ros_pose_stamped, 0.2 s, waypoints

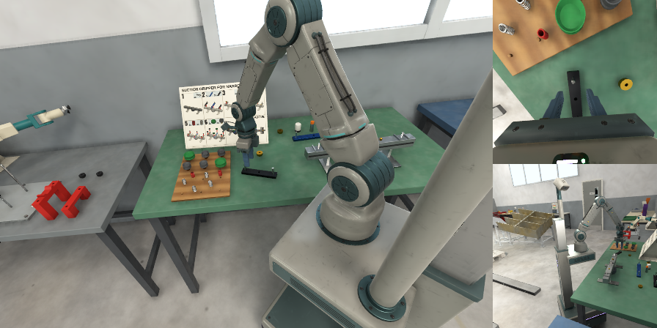R 491 -73 872, 0 0 -100, 41 -91 0, 44. Base. Camera -33 451 1451, 56 -54 -63, -74 -66 -9
pose: {position: {x: 0.4905, y: -0.0729, z: 0.8717}, orientation: {x: -0.978, y: -0.207, z: -0.001, w: 0.001}}
gripper: {position: 0.0439}
base: {forward: 0.0000, left: 0.0000, turn_left: 0.000}

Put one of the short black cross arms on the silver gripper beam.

pose: {position: {x: 0.4908, y: -0.0726, z: 0.8704}, orientation: {x: -0.978, y: -0.206, z: -0.001, w: 0.000}}
